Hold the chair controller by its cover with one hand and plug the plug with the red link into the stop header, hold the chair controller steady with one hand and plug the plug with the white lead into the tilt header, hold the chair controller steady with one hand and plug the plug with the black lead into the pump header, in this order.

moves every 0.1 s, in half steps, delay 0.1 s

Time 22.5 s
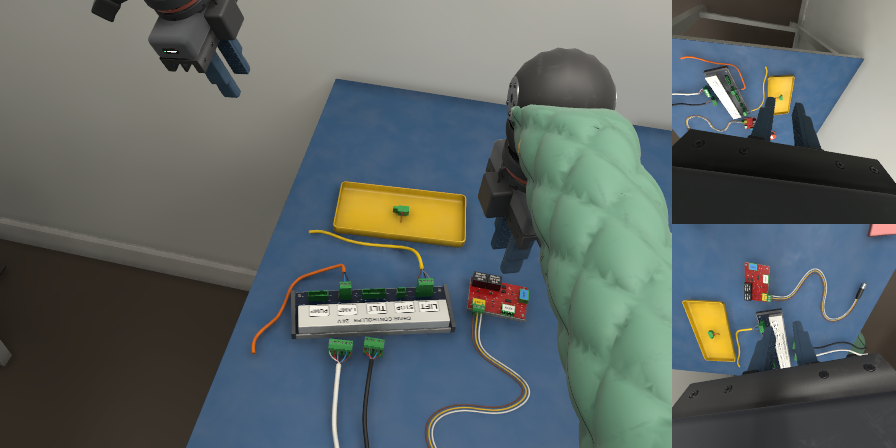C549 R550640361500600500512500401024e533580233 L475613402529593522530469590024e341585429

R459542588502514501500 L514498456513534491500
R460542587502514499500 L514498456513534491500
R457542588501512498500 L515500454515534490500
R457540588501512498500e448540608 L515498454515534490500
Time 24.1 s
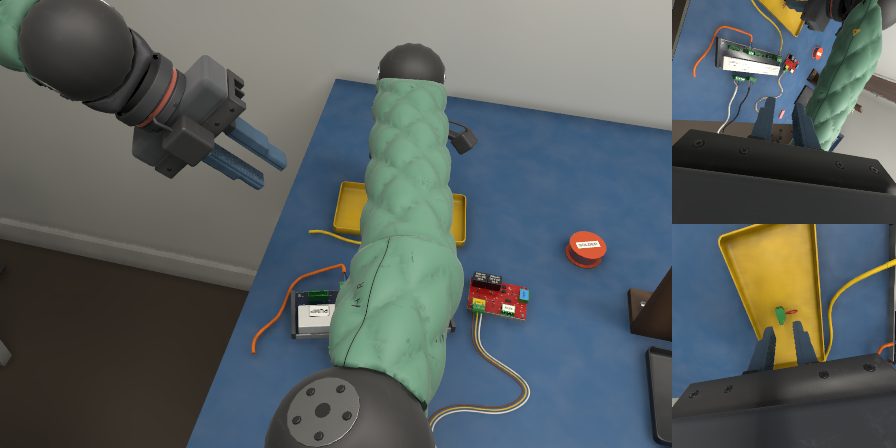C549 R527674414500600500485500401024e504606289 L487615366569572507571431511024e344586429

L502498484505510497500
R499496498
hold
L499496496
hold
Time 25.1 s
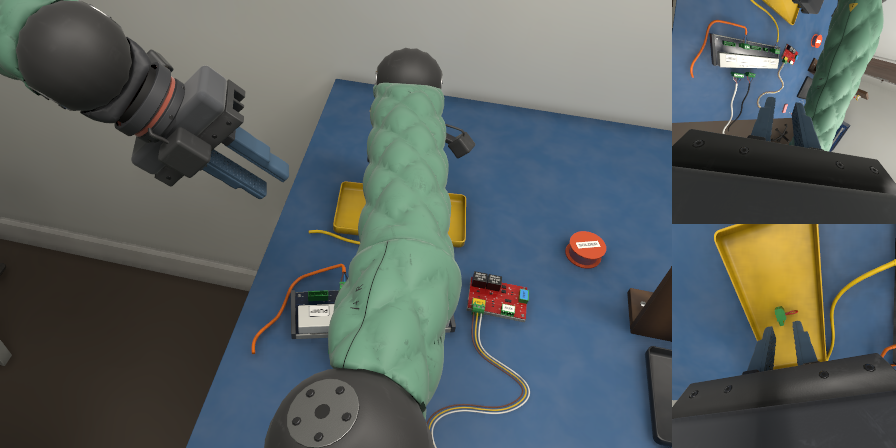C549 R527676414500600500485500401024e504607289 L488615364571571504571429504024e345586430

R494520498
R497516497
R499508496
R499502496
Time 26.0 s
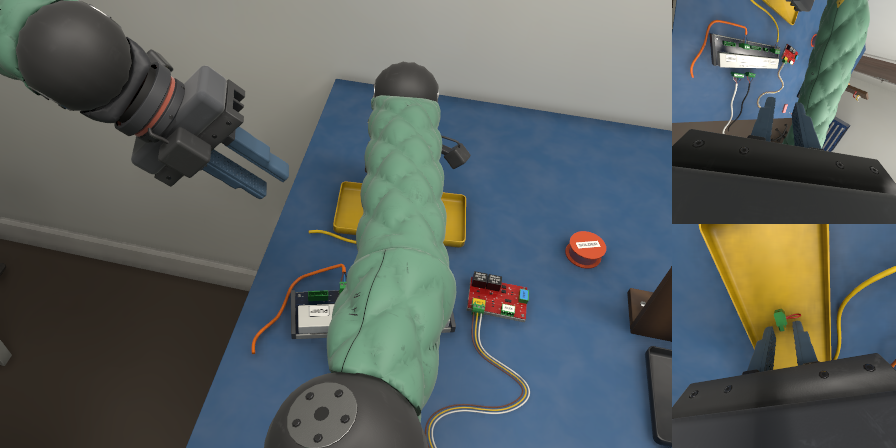C549 R526681415499600500486499401023e504611290 L488615364571571504571429504024e345586430

hold
hold
R497490497
R497480497
R499466496500502500500
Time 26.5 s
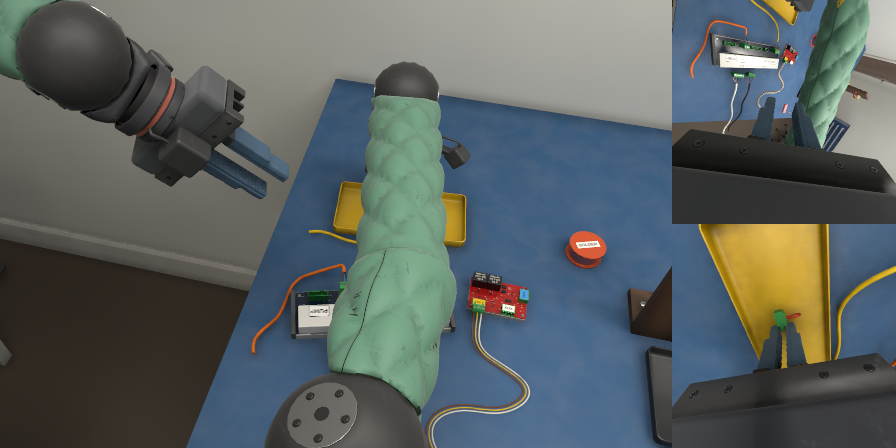C549 R526681415499600500486499401008e504611290 L488615364571571504571429504024e345586430

R500452494501504498500
R501454490499510498500
R502464484497520495500
R503478480495528495500
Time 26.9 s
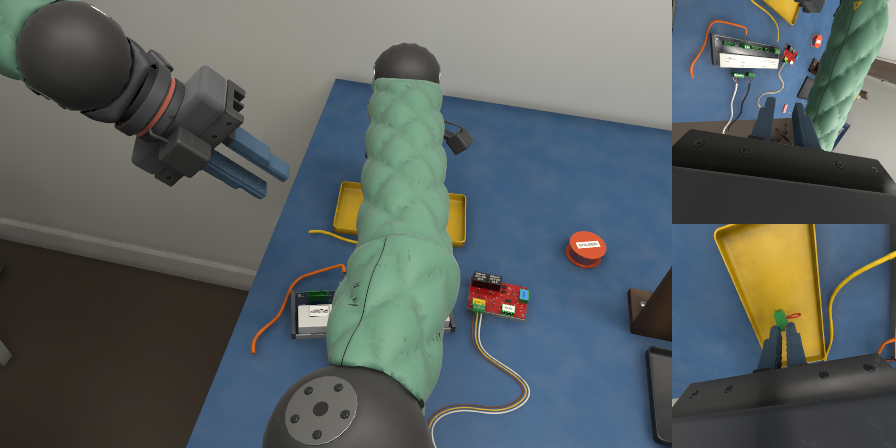C549 R526673414500600499483499402008e504606289 L488615364571571504571429504024e345586430

R504486476494534492500
R503490474494536492500e487494511
R505490472494538490500
R505490472494538490500
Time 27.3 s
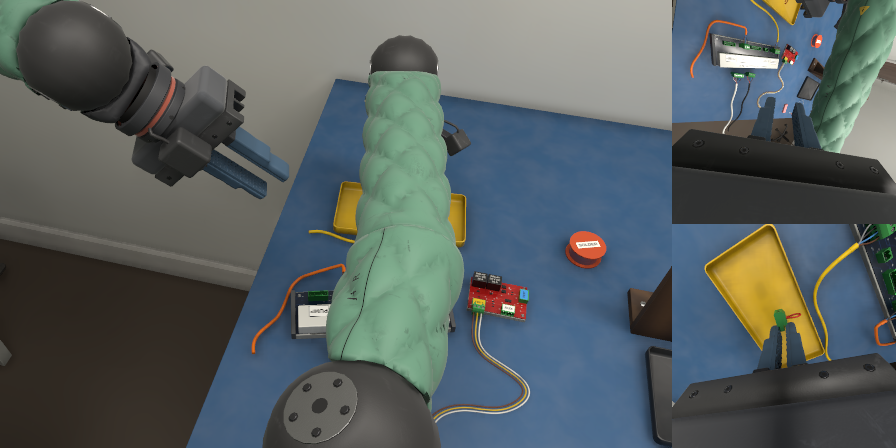C549 R527670410505600495460497408008e504601287 L488615364571571504571429504024e345586430

R503490474494538492500
R503490472494538492500
R503492474494536492500
R505490474494536492500
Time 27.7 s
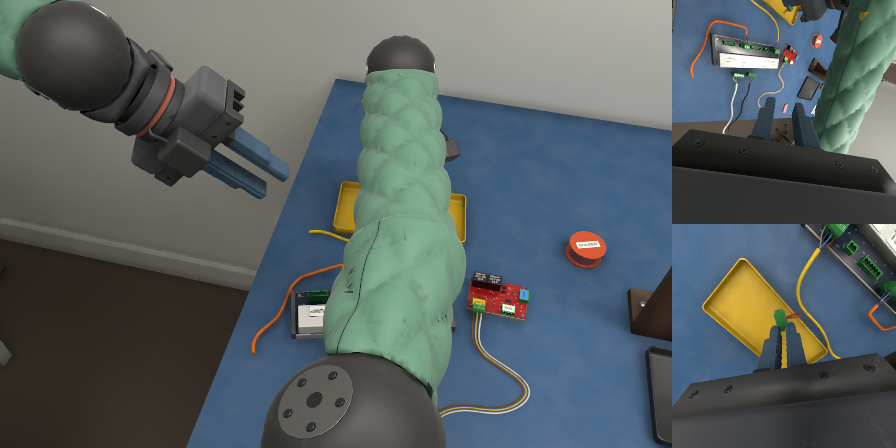C549 R528669405509599488436497423008e505597286 L488615364571571504571429504024e345586430

R503490474492536492500
R503490472492538492500
R503490474494536492500
R503490472493538494500
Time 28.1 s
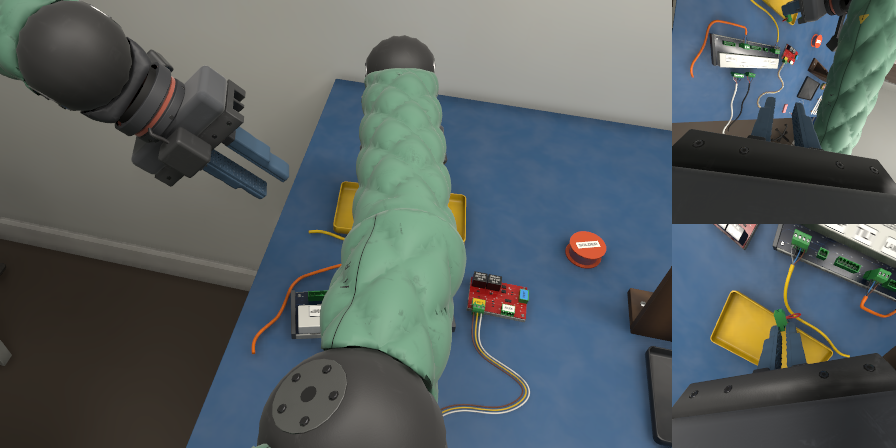C549 R529667400510598481418498444008e504594286 L488615364571571504571429504024e345586430

R502492471491538495500
R501492473490536497500
R499490473490536499500
R499490473489538501500
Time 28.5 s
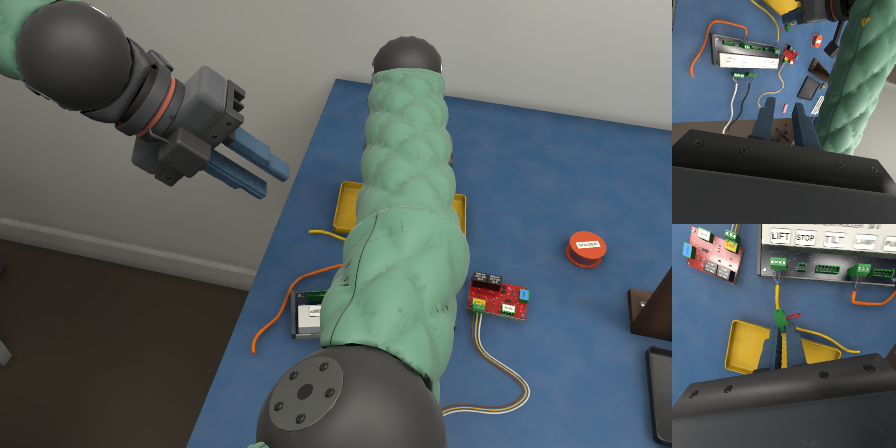C549 R530666395507596472405498468008e504594286 L488615364571571504571429504024e345586430

R499490473489538501500
R499490473489538501500
R499490473490536499500e489524518
R499490473488536499500e486524521
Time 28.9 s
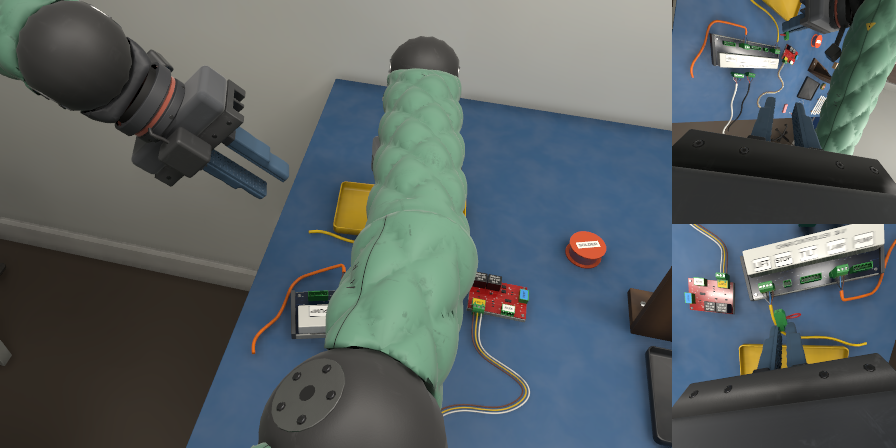C549 R530665390498593464400496495008e504595286 L488615364571571504571429504024e345586430

R499490473489538501500e491526518
R499492475489538501500
R499490473489538501500
R497490474489536501500
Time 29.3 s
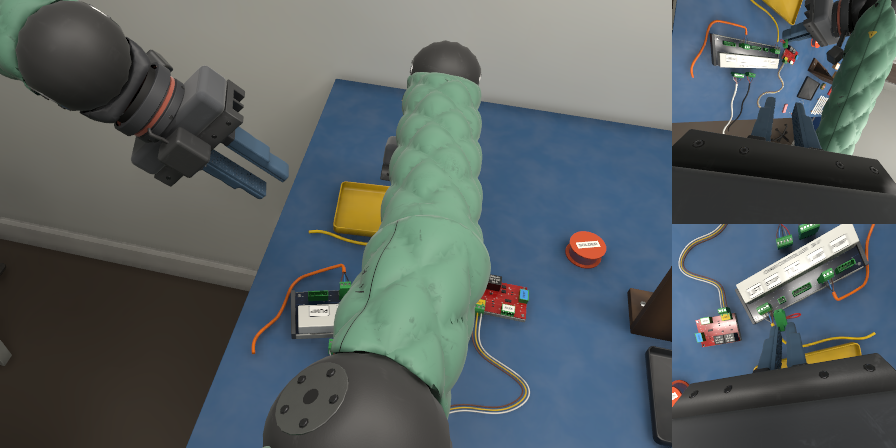C549 R530663385487590459403497524008e505595285 L488615364571571504571429504024e345587430

R499490475489536501500
R498490477491538502500
R498490477493538504500
R499490475494538507500
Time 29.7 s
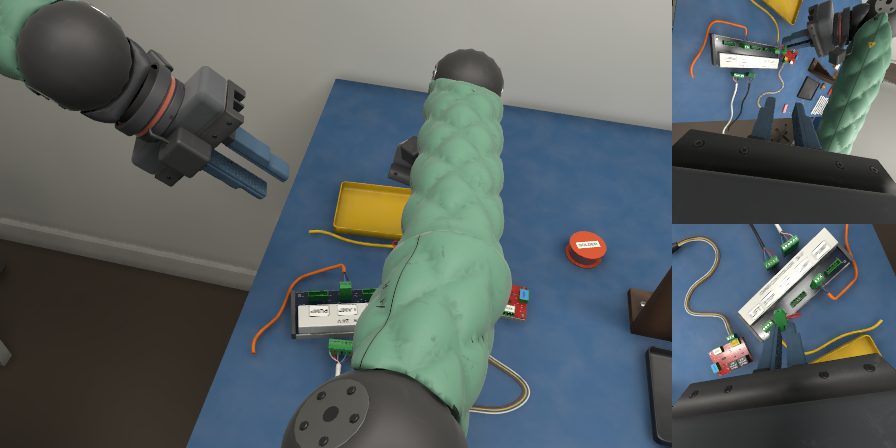C549 R530662381475587457413499549008e508596282 L488615364571571504571429504024e345587430

R496490476494536509500
R498490479493538511500 L503498497
R495490480495538511500 L507502498
R498490479495538509500 L519518499
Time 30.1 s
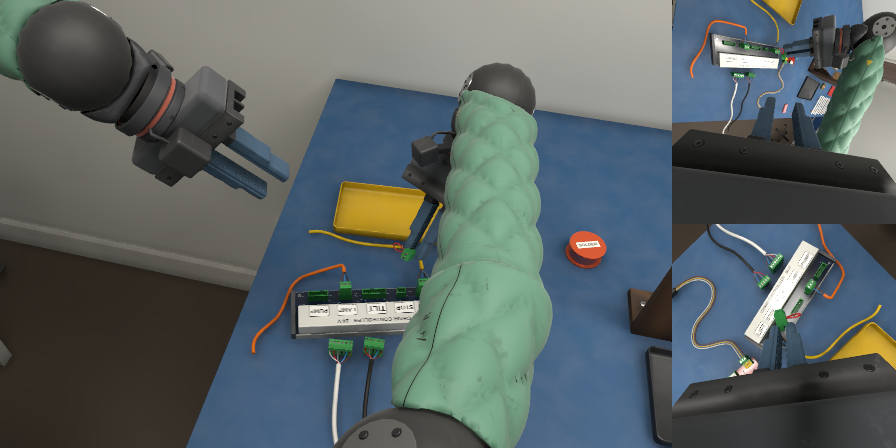C549 R529660376459583462429497571008e514597276 L488615364571571504571429504024e345587430

R498490479495538509500 L537534500
R498490479495538509500 L554550500e551492503
R499490479495536509500 L565560503e562490502
R499488481495536509500 L569564504e570496502
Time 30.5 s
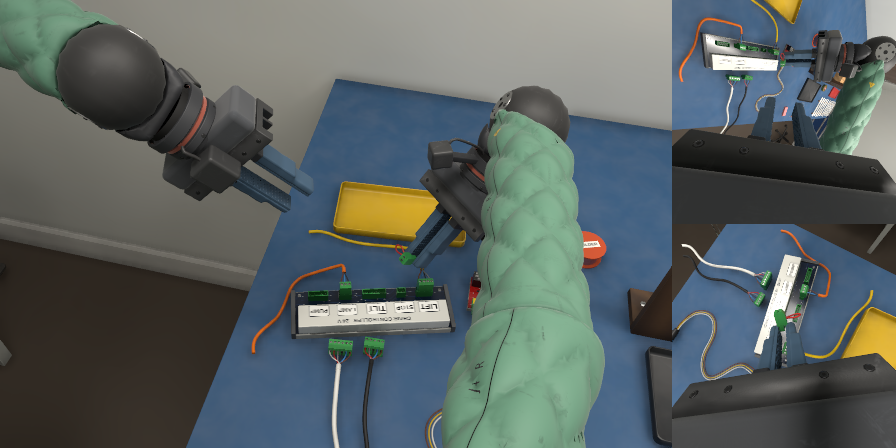C549 R529659372445579473452496588008e521598267 L496622364570571504571429504024e352585430

R498490483495538511500e520510472 L567564504e572500501
R498488483495538509500 L564560503e570502500
R499488481495536509500 L560556502e568504500
R498490483496528507500 L548546499e560508500
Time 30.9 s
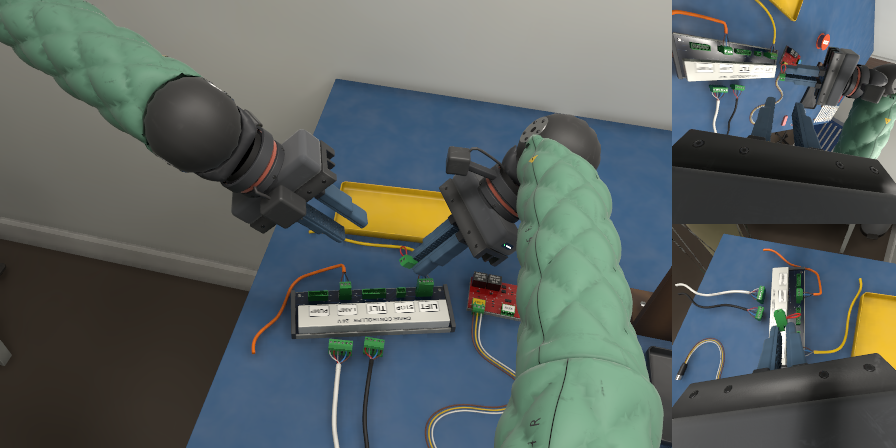C549 R529658369434574487478498597008e527595257 L510636366570571504571429504024e366584430

R499492487496522505500 L540538498e552510500
R500494494499512504500 L527526499e540508498
R499496496499504502500 L518516501
L509506498
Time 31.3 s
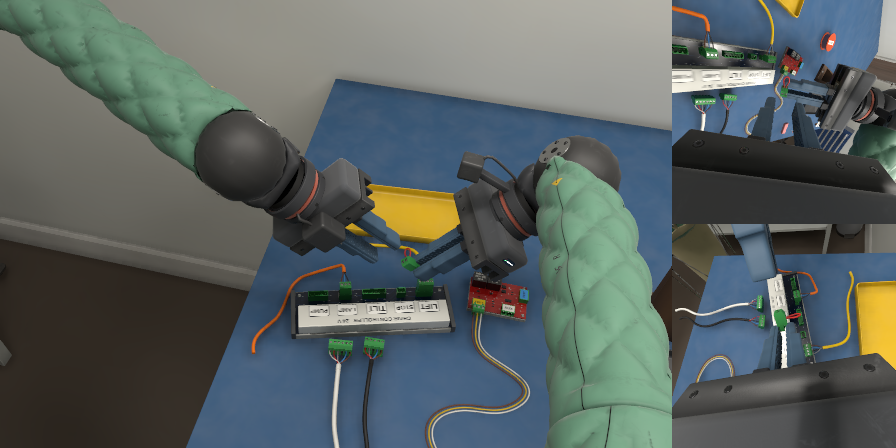C549 R530657367429571496494499600008e530594249 L519645366570571504571429504024e375584429

L503500497
hold
hold
hold
R499496498
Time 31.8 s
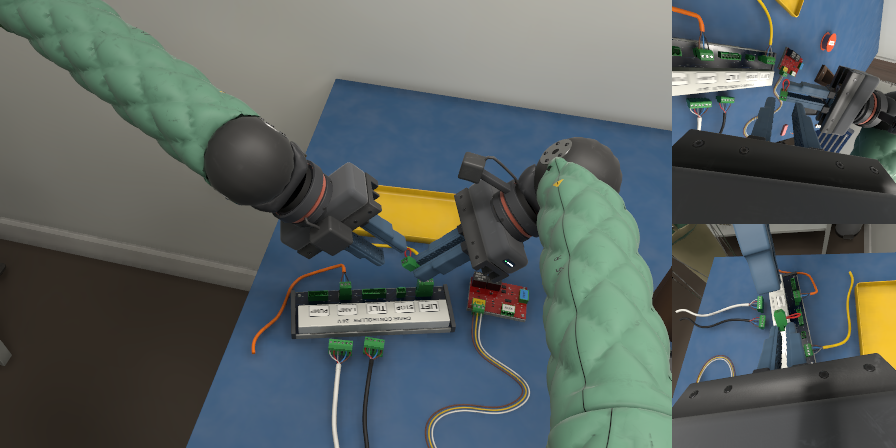C549 R530657367429570496494500600008e530595249 L521647366571571504571429504024e377584429

L499496498
R497494495 L497494495
R497494495 L497494495
R497494495
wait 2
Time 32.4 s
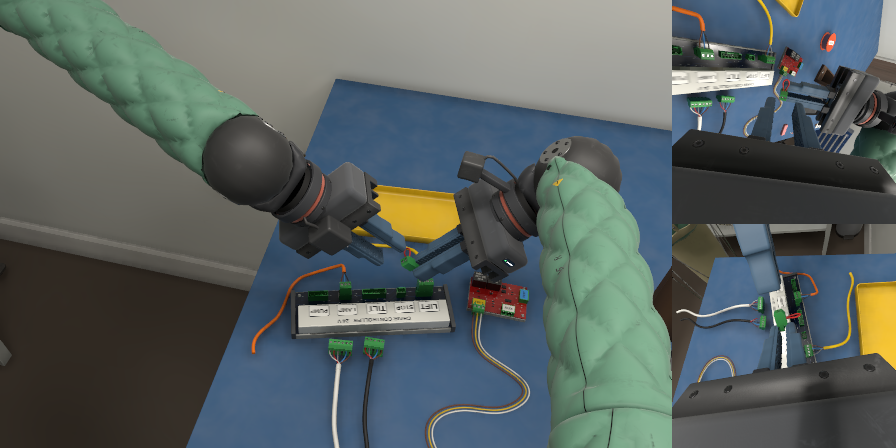C549 R529656367429570496494500600008e531594249 L520646366571571504571429504024e376584429

L502500499
L505504497
L511510499502498501500
L515514500504498501500
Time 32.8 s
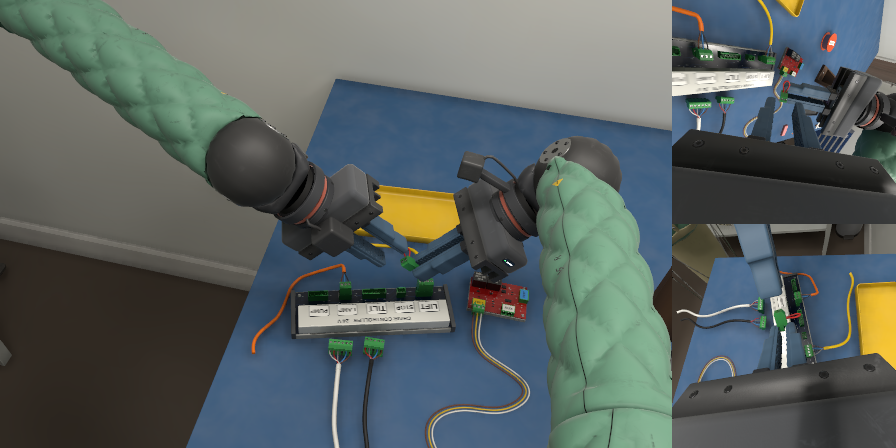C549 R529656367429570496494500600008e531594249 L521647366571571504571429504024e377585429

L516516500
L516516500502498501500
L515512500
R499496498 L513510497
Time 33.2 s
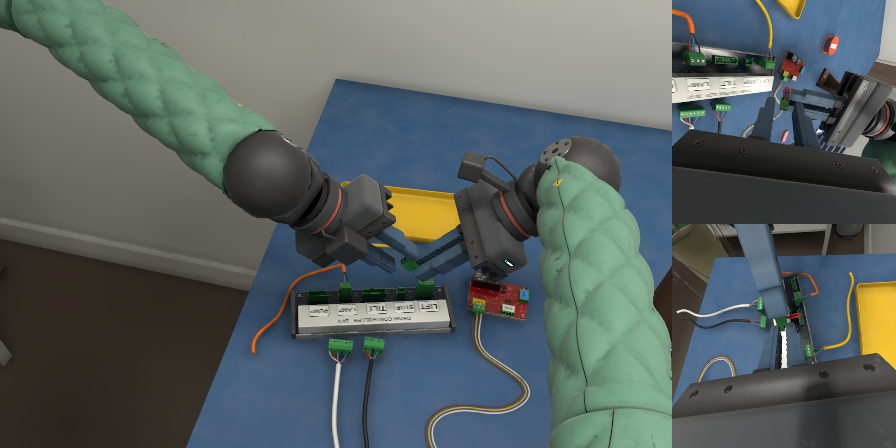C549 R529656367429570496494500600008e531594249 L525651367570571507571430504024e382585429

L509506498
L505504497
hold
hold
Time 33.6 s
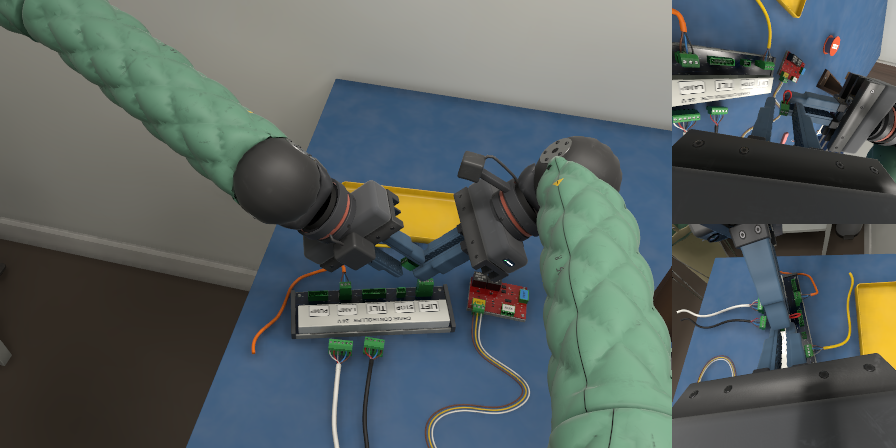C549 R529656367429570496494500600008e531594249 L527653367570571507571430504024e384586429

hold
L499496498501500498476
hold
hold
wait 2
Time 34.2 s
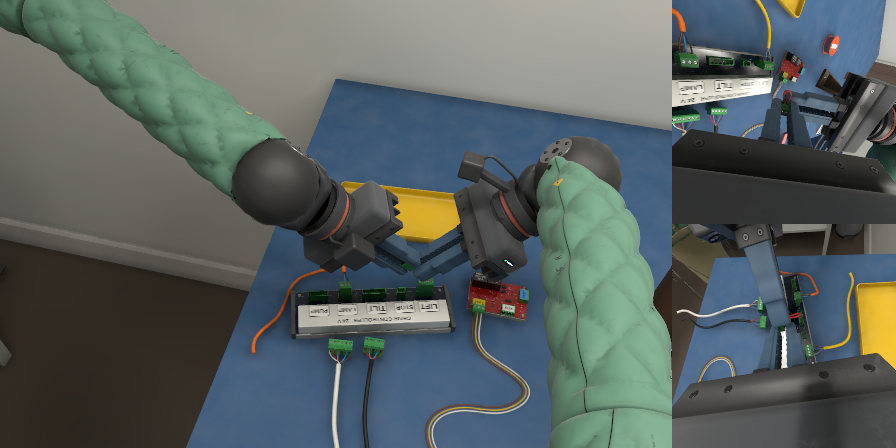C549 R529656367429570496494500600008e531594249 L527653367571571507570429504010e384586429

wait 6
L501496496
hold
hold
hold
R497498497501502498533
hold
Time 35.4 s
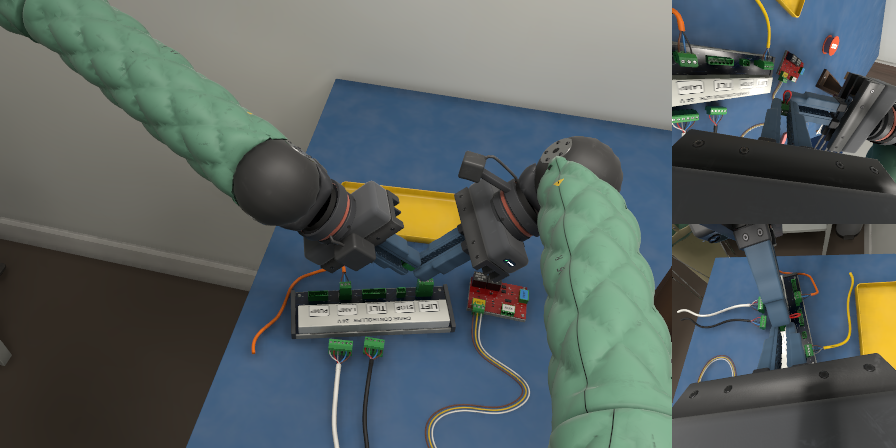C549 R529656367429570496494500600008e531594249 L527653367570571507571429504009e384586429

hold
hold
L499498498
R501496498
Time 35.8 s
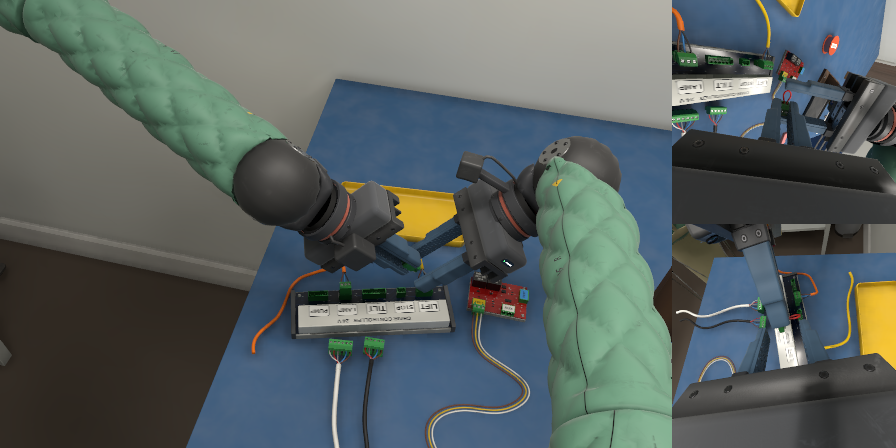C549 R529656367430571496494500600041e531594249 L527653367571571507570429504009e384586429

R502492499
R507488498
R518490496 L499498498501500504500e514492495
R528498497 L500500500500500508500e516488494
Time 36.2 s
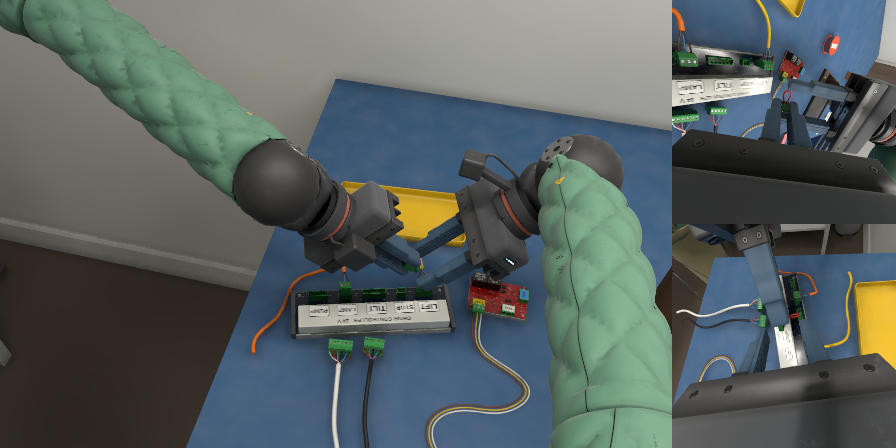C549 R530655367430571496494500600041e530594249 L527653367571571507570429504009e384586429

R536518495 L501506504498500516500e523484490
R543546495499500502500 L500514508497500526500
R539564494 L500516508497500534500
R526564495 L499516510498500539500
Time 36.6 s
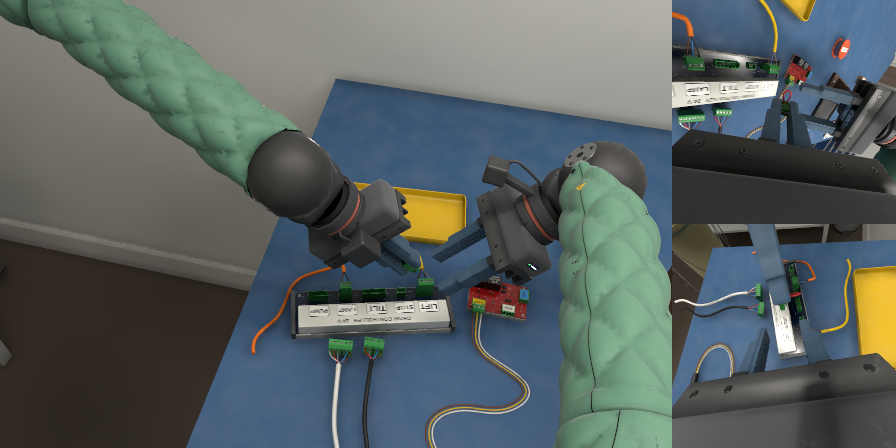C549 R538659367429571496494500600041e531599251 L527655368562578506578438505009e387582427

R514548495 L497516510497500541500
R502528494 L497514512496500538500
R497514495 L497514512496500538500e562494479
L497514512496500538500
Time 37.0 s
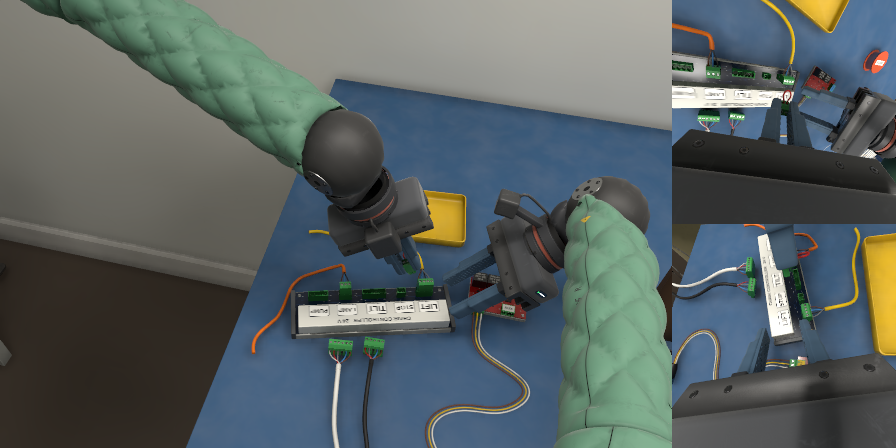C549 R542671366429570496494500600041e531606253 L527659371538592503592462506009e396578423

R499498498 L497514512498500539500
L497514512498500537500
L498510508498500531500
L499504504498500522500e550508483
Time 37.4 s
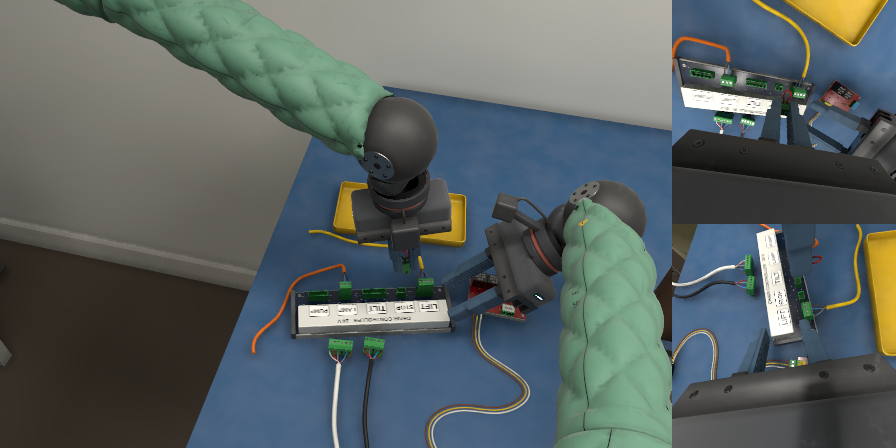C549 R541672366429570496494500600041e531606253 L527663374511599501599489506009e406576419

L499500502499502512500
L498498499500500506500
hold
L499496498500500500500
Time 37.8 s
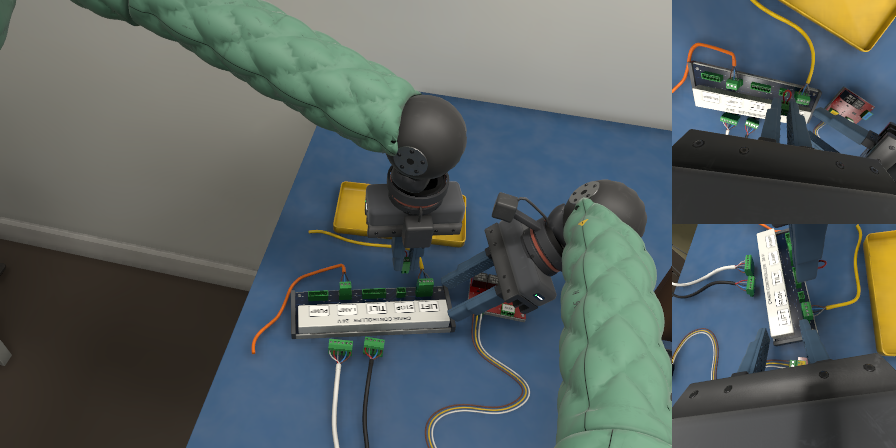C549 R541671366429570496494500600041e531606253 L527664375500600499600500506009e411576417

hold
hold
R497502495 L499502498
R493508494 L499510496
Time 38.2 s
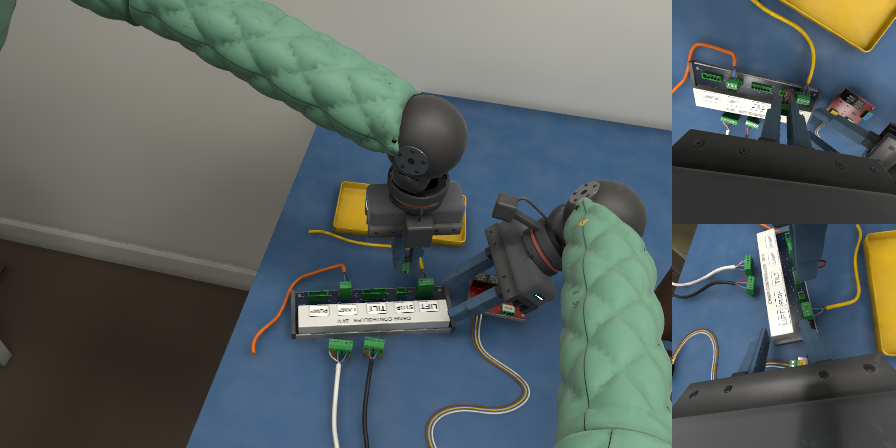C549 R541672366429570496494500600041e531606253 L527664375500600499600500506009e411576417

R489514493501500502500 L499520496
R488518492 L499526496502502501500
R486518492 L499528496e521516498
R483514495 L499524496e519514497
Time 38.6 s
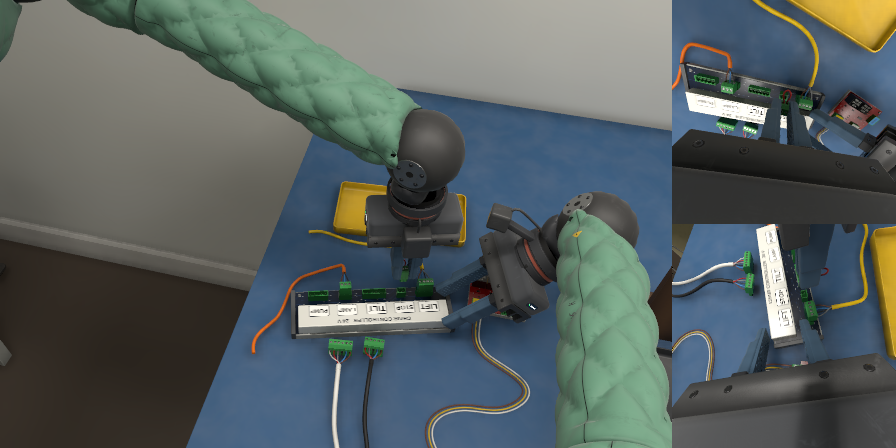C549 R540675365428570497494499600041e532608252 L527669375500600500600500505009e412578418

R486508496 L499514496501500498500
R490504497 L499508498
hold
hold
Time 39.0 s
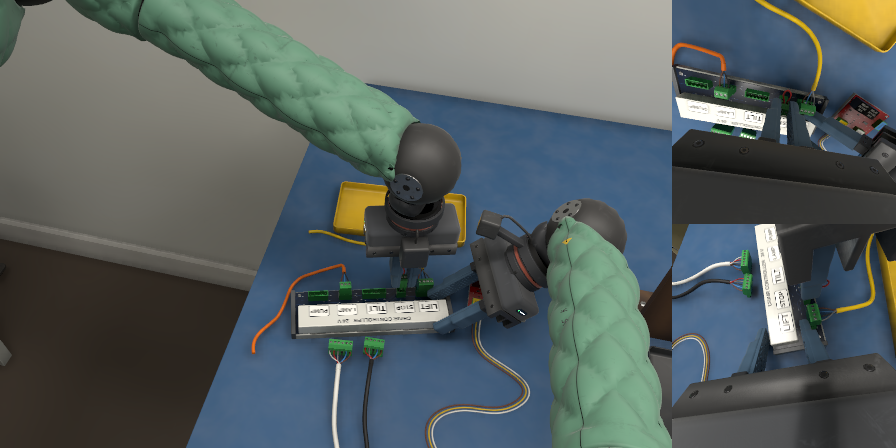C549 R537678365428570497494499600041e533608251 L527673374500600500600500505009e413579418

hold
R499496498500500500460
hold
hold
hold
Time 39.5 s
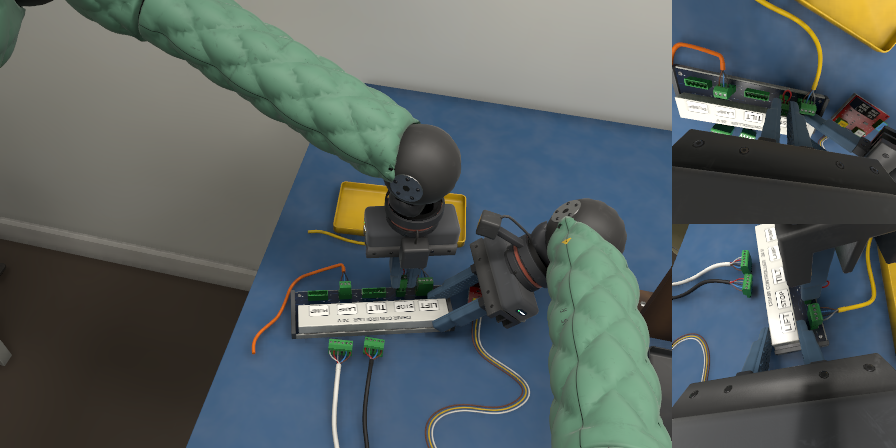C549 R537678365428569496494499600034e533608251 L527673374500600500600500505009e413579418

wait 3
L498498499500498500500
L498500499
L498504499500498500500
L499506498
L499508498e515532506
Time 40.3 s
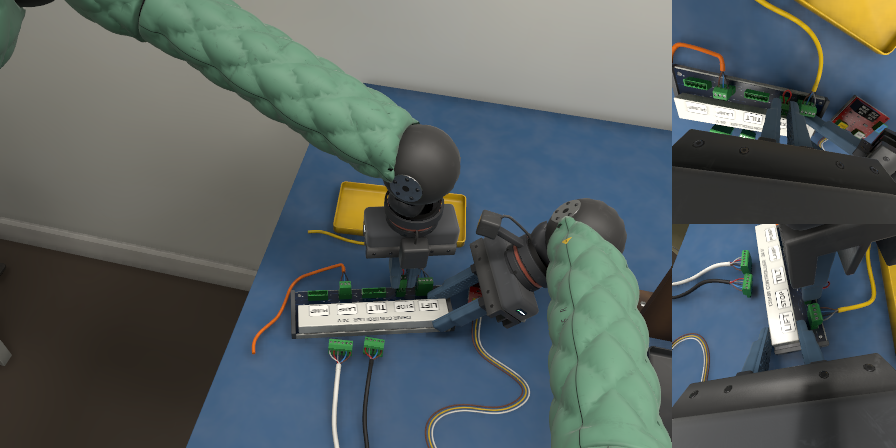C549 R537678365428569496494499600034e533609251 L527674375500600500600500506009e413580418

L499510498e514542510
L499512498e514540508
Le514530504
hold
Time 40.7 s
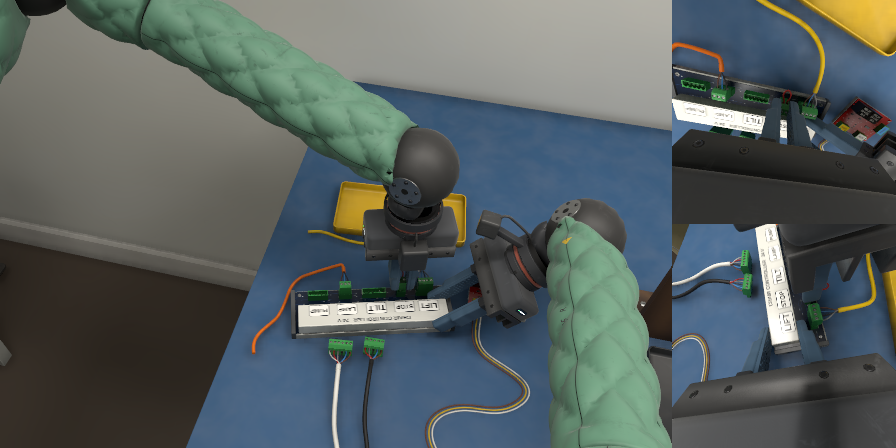C549 R537678365428569496494499600034e533609251 L527675375500600500600500507009e413584419

hold
hold
L499510498
L499512498
L499516498
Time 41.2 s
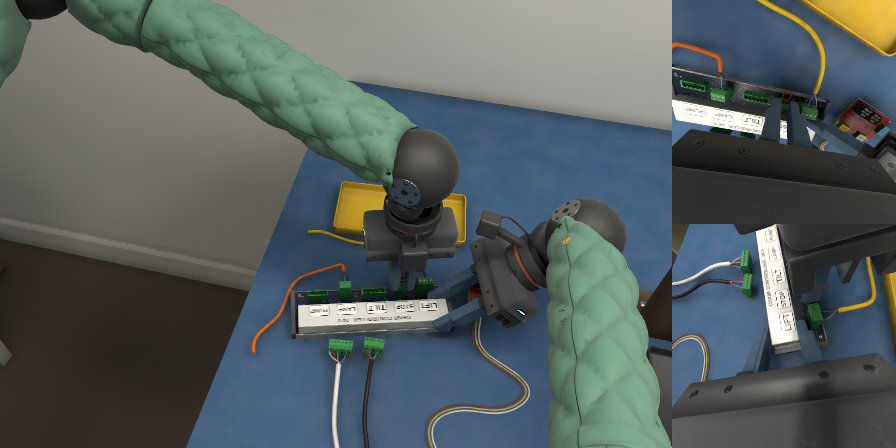C549 R537678365428569496494499600034e533609251 L527675375500600500600500507009e413585420

L499516498
L499506498
L499502498
L499498498
L499494498
L499494498500500500500
hold
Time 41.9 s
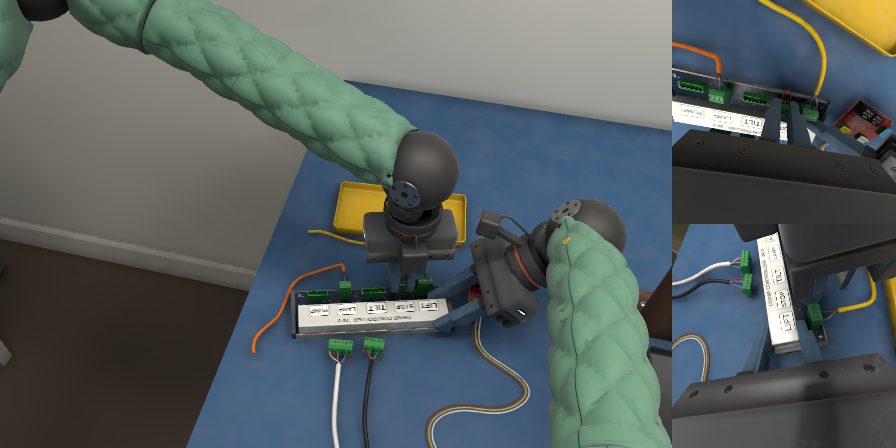C549 R537678365428569496494499600034e533609251 L527676375500600500600500507009e413586420

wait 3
L499492498
hold
R499498496 L499492498
hold
hold
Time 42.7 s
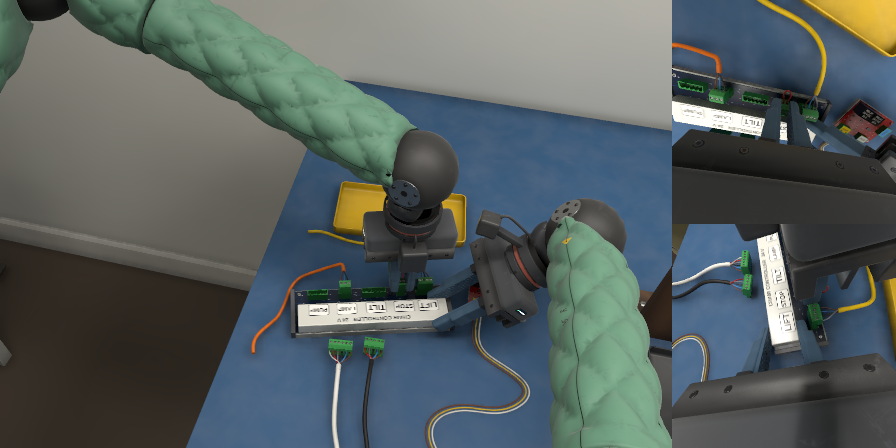C549 R537677365428569497494499600034e533608251 L527676375500600500600500507009e413586420

L499492498500500500510
L499492498500500500508
hold
hold
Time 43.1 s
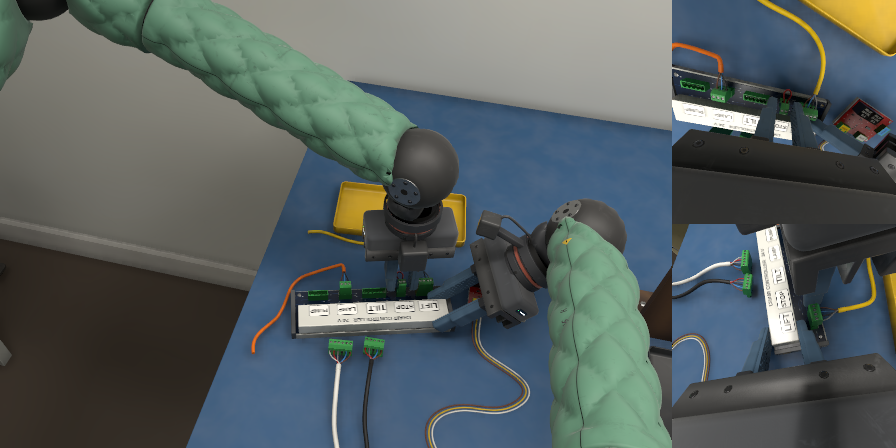C549 R537678365428570496494499600034e533608251 L527675375500600499600500507019e413585420

hold
L499488498
L497474497
L492464492500494500500e505490495
L482464481500486500500
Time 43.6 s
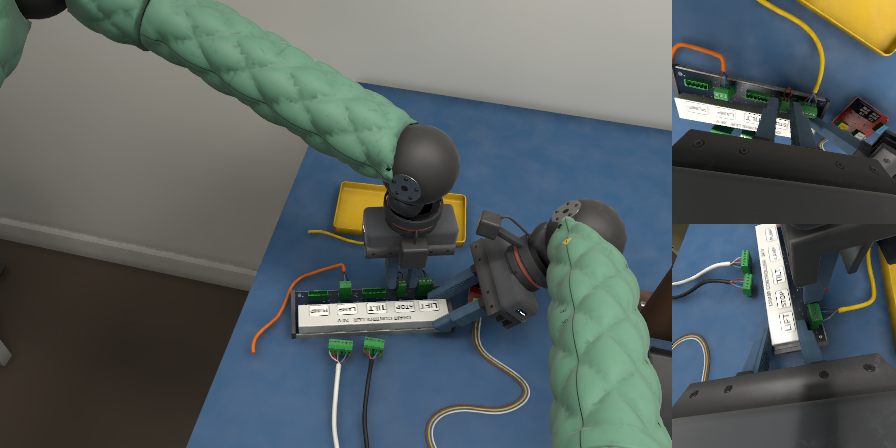C549 R537678365428569496494499600034e533608251 L526673375500600499600500507017e412585420

L468472466500478500500
L455482459500470500500
L450486453500466500500e490486497
L449488453499464502500
